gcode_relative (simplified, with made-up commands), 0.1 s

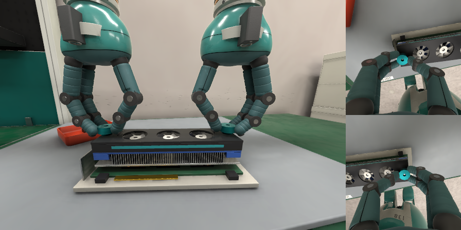R 374 -91 89, 1 0 -100, -6 -100 0, 14, tips 0 -16 145, 12 16 147, -12 16 146. L 372 94 88, 1 0 -100, -21 -98 0, 15, tips 0 16 145, 12 -16 146, -12 -15 146. Base. Camera 189 -2 140, 98 -2 -20, -2 -100 0

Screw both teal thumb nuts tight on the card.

T1 G91 G1 X0.5 Y-0.2 Z0.4 A0.1 B-0.1 C-12.0 S0.4
T2 G91 G1 X0.0 Y0.0 Z0.0 A0.0 B0.0 C-11.7 S0.0
